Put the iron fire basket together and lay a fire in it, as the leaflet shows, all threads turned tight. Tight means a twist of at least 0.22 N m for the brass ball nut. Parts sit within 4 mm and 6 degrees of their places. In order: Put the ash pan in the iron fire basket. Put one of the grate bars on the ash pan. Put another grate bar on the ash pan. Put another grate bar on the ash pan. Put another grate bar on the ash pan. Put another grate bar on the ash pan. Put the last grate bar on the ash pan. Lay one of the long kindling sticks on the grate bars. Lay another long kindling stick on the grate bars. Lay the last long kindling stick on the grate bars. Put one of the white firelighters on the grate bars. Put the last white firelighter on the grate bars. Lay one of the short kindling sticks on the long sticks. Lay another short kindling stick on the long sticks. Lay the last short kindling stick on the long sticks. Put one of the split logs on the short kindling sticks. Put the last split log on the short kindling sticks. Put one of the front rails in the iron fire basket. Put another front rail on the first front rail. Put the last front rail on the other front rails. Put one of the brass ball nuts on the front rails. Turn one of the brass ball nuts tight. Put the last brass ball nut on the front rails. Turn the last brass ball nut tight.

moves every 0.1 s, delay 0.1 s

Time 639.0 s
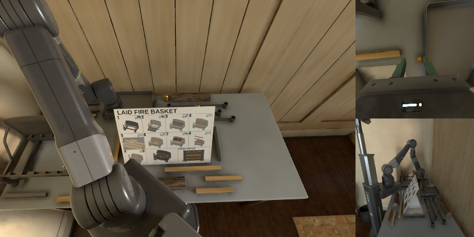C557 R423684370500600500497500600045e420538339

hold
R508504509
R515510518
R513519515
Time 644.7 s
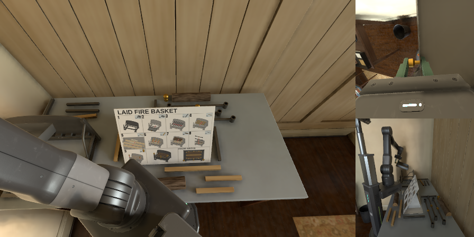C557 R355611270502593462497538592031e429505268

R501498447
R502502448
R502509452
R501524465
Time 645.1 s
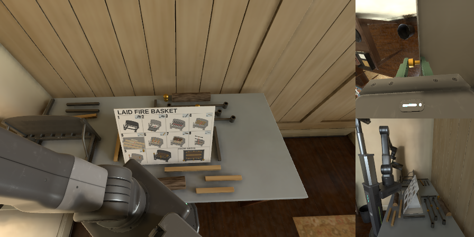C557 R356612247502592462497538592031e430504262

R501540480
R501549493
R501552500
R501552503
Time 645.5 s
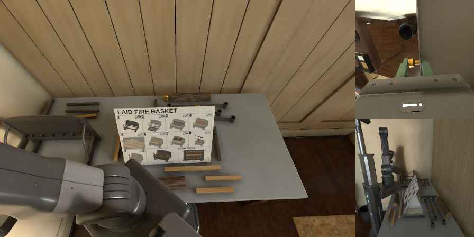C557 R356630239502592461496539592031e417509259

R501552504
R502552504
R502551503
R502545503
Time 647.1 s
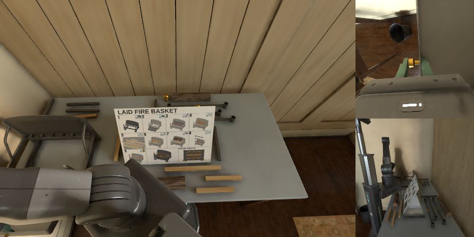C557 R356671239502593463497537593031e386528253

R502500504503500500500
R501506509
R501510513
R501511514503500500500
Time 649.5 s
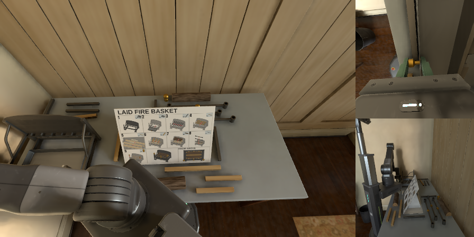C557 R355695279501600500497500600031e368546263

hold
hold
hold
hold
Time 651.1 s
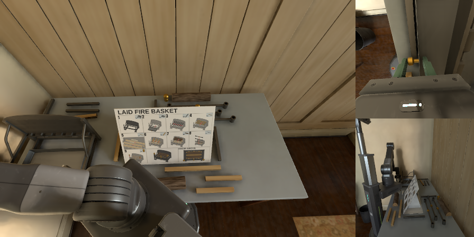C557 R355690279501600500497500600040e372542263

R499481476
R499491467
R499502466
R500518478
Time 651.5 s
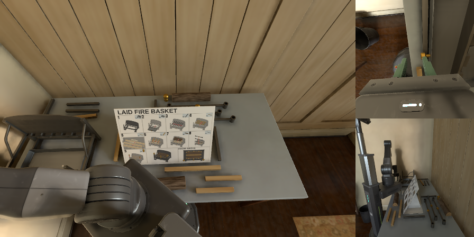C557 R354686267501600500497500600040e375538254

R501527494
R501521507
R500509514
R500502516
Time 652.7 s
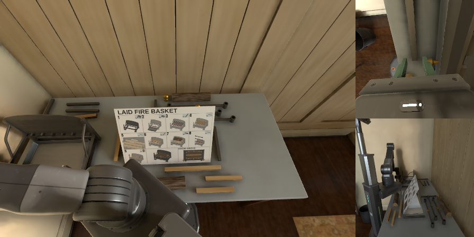C557 R354694281501600500497500600040e369546265

R501499514
R501499509
hold
hold
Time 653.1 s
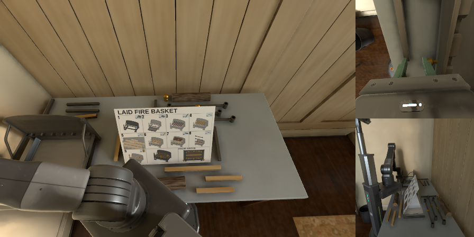C557 R354694285501600500496500600040e369546268

R501486500
R501472500
R502458501
R501451501
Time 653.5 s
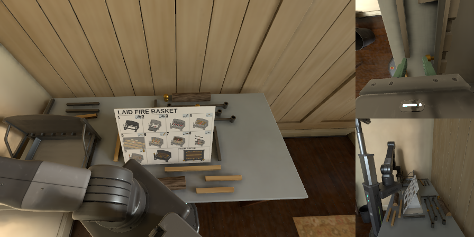C557 R354684285501600500497500600040e376537268

R500447502500501500500
R497448506500503500500
R489453518500507500500
R480459532499512500484
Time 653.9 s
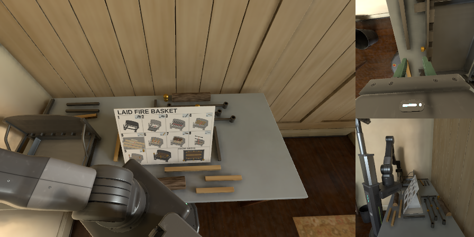C556 R351662289501600500502500600040e391523270

R473468543498517500500
R469475549498520501500
R467478551499520501500
R467478551499520500500
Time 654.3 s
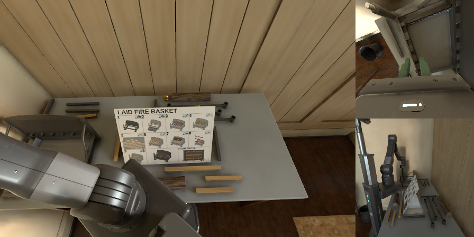C557 R338650308500600497529503596024e393523280

R467477551499520501500
R467477551499520501500
R468477551499520501500
R468479551499521501500
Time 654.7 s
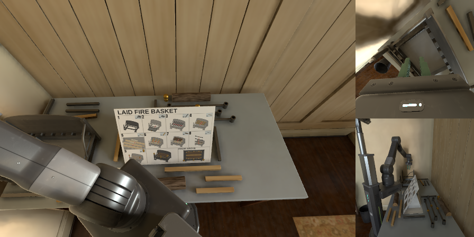C557 R324641330498600495556505583024e389529291

R468483552500521502500
R470490553500522502500
R479509553499522502500
R487529551499522502500
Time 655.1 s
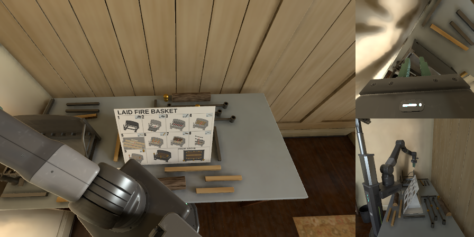C557 R311638353495600495579508560024e381541304

R492541548500521502500
R495545545500521502500
R496547544500520502500
R497547545501520502500
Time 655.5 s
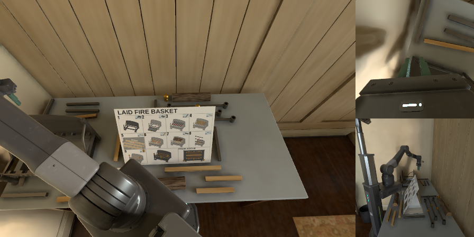C557 R308657373491600496594510533024e375560317

R496546543501520502500
R496542540501518502500
R498533531501514502500
R499522520501509502500
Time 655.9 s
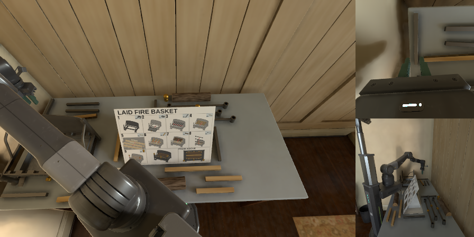C557 R307675390489599499599511507024e372581327

R500509509501505501500
R500502502
R500499499500500500500
hold
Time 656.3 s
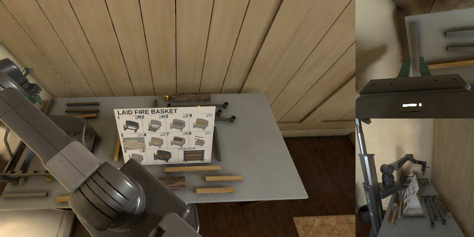C557 R307677393488599500599512503024e372585329

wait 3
R500499499
hold
R500499499
hold
hold
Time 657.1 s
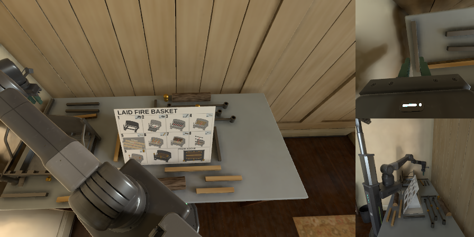C557 R306677392488599499599512503024e372585329

R501499499
R501504499
R500513498500499501500
R499524498
R498530498500499500500
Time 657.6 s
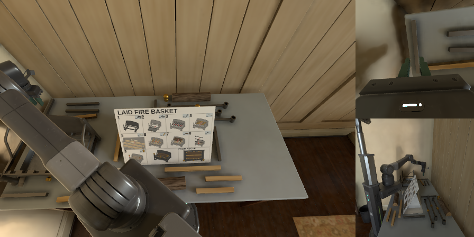C557 R306683392487599499599513504024e371589329

R499531498
R500527499
R501521499
R501517499
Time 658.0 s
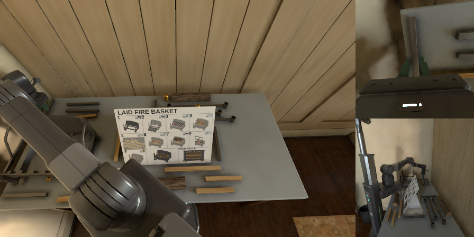C557 R306695392488599499599512504024e370598329

R500511500
hold
R501500499
R501499499500500501476
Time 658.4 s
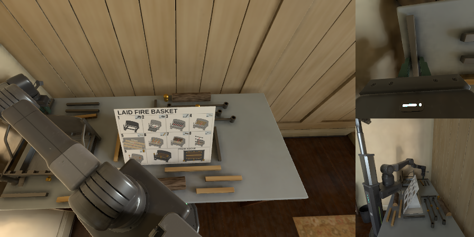C557 R305698392488599499599512504024e370601330

hold
hold
hold
hold
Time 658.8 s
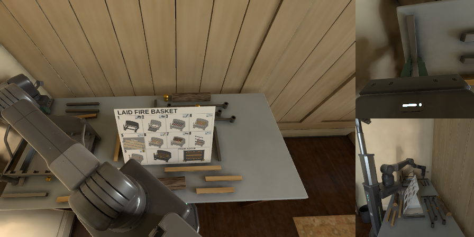C557 R305698392487599499599513504015e370601330

hold
R501485499
R501470499
R500455500
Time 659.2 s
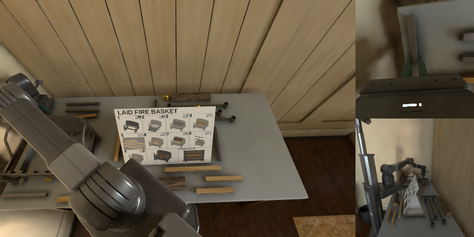C557 R306693392487599499599513504015e370596329

R501449499
R501445500
R502446499
R501447500
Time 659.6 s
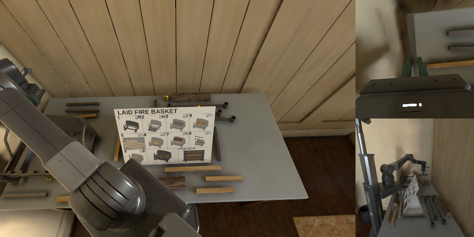C557 R306671392487599499599513504015e373581328

R501447500
R501446499
R502447495
R505453481501500499500
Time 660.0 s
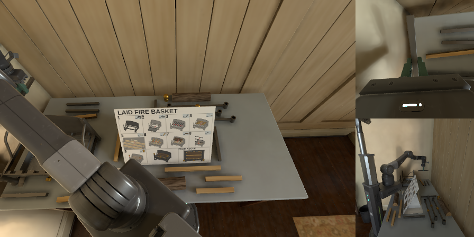C557 R306649391487599499599513504015e376570325

R508461465501500498500
R512474450500500497500
R514487441500501497500
R515493437500501497500
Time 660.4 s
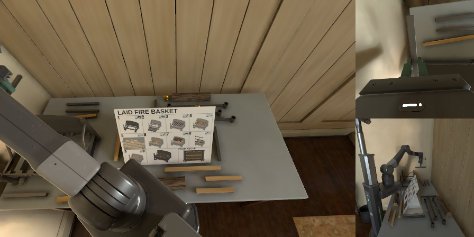C557 R310638372490600500599510504015e380548312

R515493436500500497500
R515493437499500497500
R515494437499501497500
R515494437500501497500
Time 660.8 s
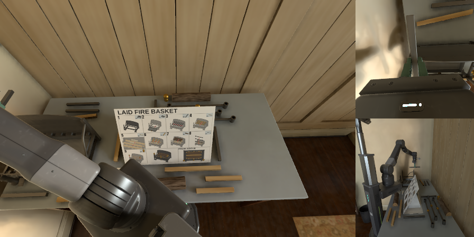C557 R316636345495600500600505503015e386533297

R514495437500501497500
R514500439500501497500
R513511445
R509531463499500499500
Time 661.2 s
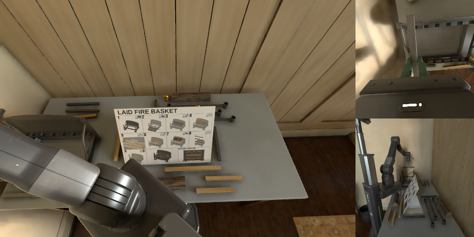C557 R322637319498600501600502502015e390526284

R505546482499500499500
R502544495
R501530499
R502513500
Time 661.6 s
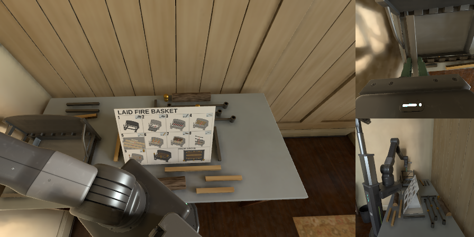C557 R323655314500600500600500502015e383532283

hold
hold
R501498500
hold
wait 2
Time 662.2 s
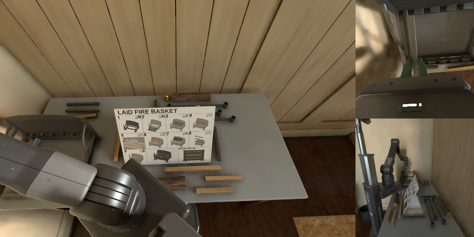C557 R323656314499600500600501502015e382533283

R501499501
hold
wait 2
R501509504
R501521509500500499500
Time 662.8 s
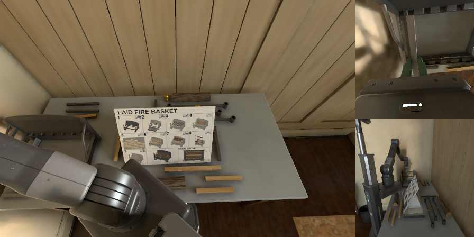C557 R323656315499600500600501502015e381534284

R500532514
R499536515
R500535512
R500529507500500500500
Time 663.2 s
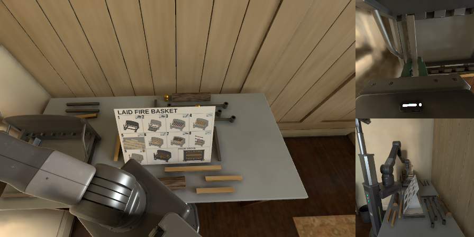C557 R322671320501600500600499502015e374544289

R501521503
R501513501
R502505500
hold
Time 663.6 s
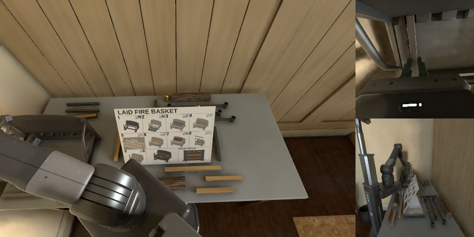C557 R322680322501600500600499502015e370549291

R501499500
hold
R501500500500500500511
hold
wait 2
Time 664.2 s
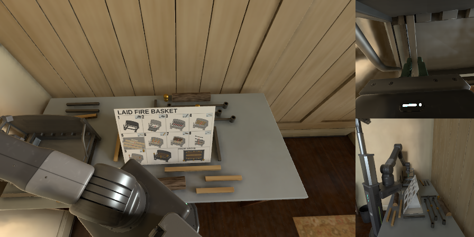C557 R322680322501600500600499502021e370549291

hold
hold
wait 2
R501486500
R501472498500499500500
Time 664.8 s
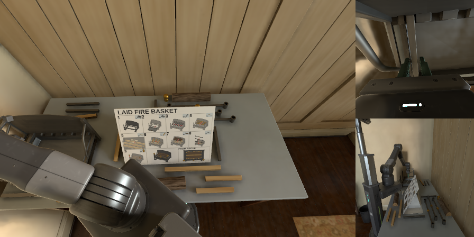C557 R322678322501600500600499502026e371548290

R503459491500493500500
R505455483500485500500
R507466472500475500500
R508482464500467500500
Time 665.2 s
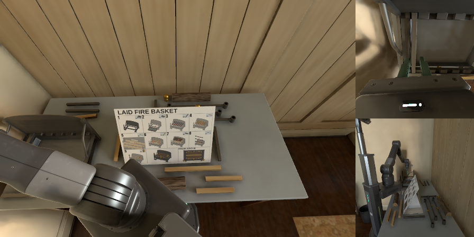C557 R323662314501600500597499523026e379536284

R508496460500464500500
R508503460500464500505
R508508462500463500500
R508511464500463500500
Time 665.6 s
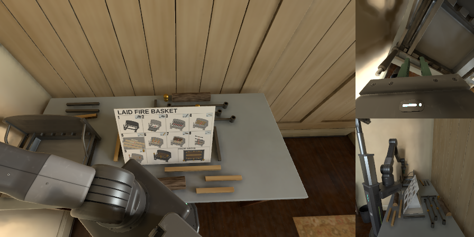C557 R326663298500600501571499570031e381532275

R508516467499464500500
R507519469499464500500
R507523472499465500500
R506523474500467501500
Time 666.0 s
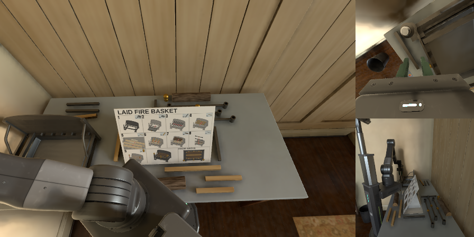C557 R329671284500600500525500597031e377535267

R505520481500474500500
R503513488500483500500
R502507495499491500500
hold
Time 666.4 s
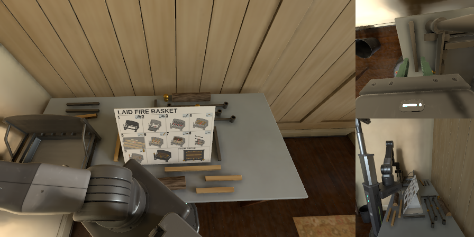C557 R330678278500600500497500600031e374539263

hold
hold
R501508500
R501519500
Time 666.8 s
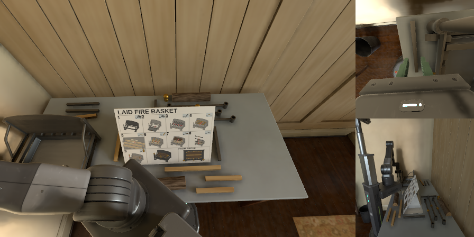C557 R330679278500600500497500600031e373540263

R501529500500501501500
R500532501
R501529501
R501524500
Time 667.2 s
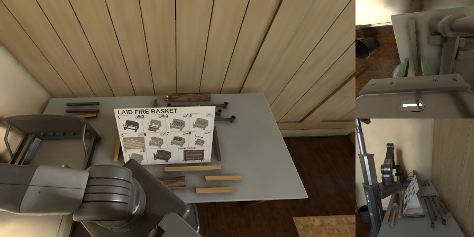C557 R330692278499600500497500600031e366549263

R502519500
R501515500
R501508500
hold
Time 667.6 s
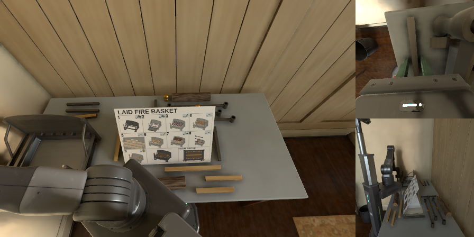C557 R330699278499600500497500600031e363555263

hold
R501499500500500500469
hold
hold
hold
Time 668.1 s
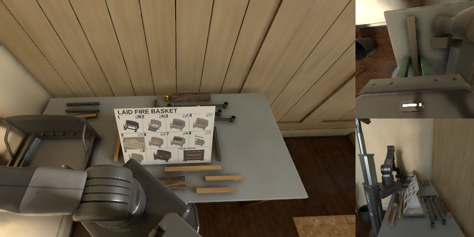C557 R330699278499600500497500600015e363555263

hold
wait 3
R501486500
R501472501
R501459501
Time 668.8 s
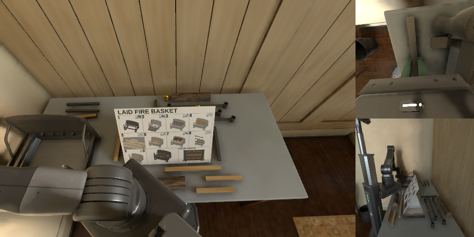C557 R330696278499600500497500600015e366550263

R502452500
R502449500
R501449500
R501449500
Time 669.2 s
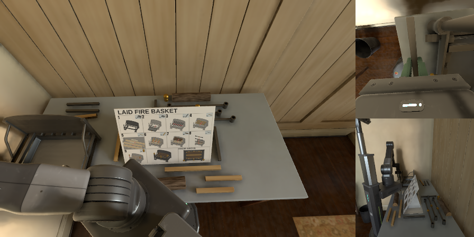C557 R330676278499600500497500600015e377536264

R501449500
R502450501
R502451502500502500500
R502454510500510500500
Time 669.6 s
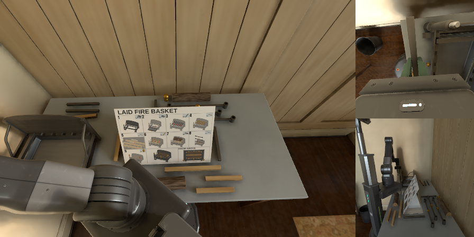C557 R330655279499600500498500600015e390524264

R503460518500520500500
R504475526500528500500
R505491530500533500500
R505502531500535500500
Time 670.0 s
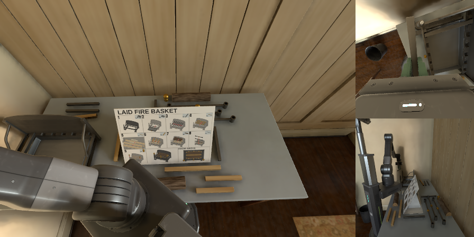C557 R331641287499600500530500595015e396519269

R505506530500535500500
R505510529500535500500
R504513528500535500500
R504516526500535501500
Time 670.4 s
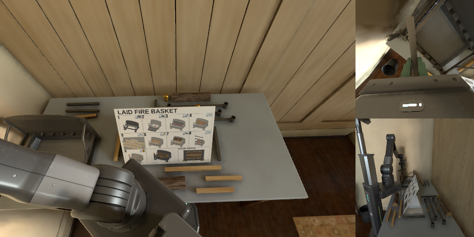C557 R333645300500600500574500567015e393522276

R504517525500535501500
R505517524500534500500
R504517523500531500500
R503513518500524500500
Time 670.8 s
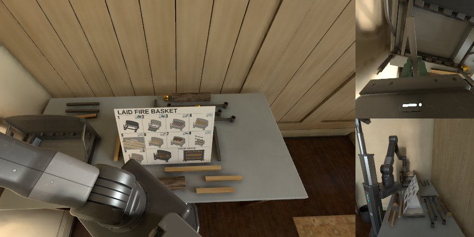C557 R334653311500600500598501522015e389526282

R503508511500517500500
R502502505501509500500
hold
hold
